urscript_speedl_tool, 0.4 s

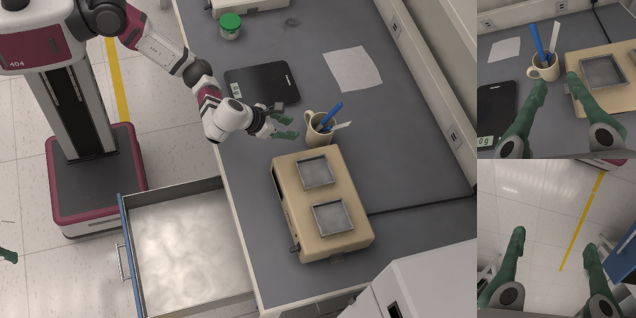R -579 1312 395, 0 100 0, 97 0 26, 100. L 189 1204 751, 80 58 18, 28 -8 -96, 36. Camera 1530, 4 88 47, 100 -4 0

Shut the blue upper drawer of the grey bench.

speedl(in_tool([0.000, 0.000, 0.000, 0.00, 0.00, 0.00]), a=5) # right
rq_move(0) # right
speedl(in_tool([-0.180, 0.099, -0.121, -0.31, -0.27, -0.08]), a=5) # left
rq_move(215) # left
